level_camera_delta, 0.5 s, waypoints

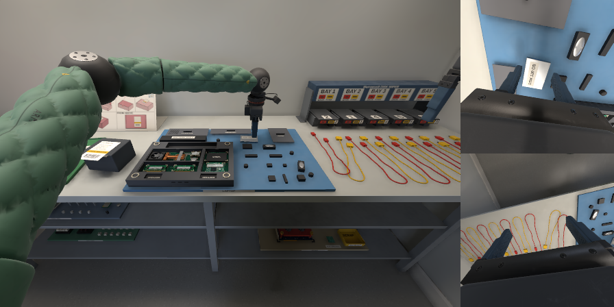R 506 152 375, 0 100 0, -100 0 0, 110. L 103 349 693, 0 100 0, -8 0 -100, 60. Head 0 33. Camera 1256, 0 56 83, 100 0 0

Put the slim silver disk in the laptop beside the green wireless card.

R500500500 L498530499500501500500
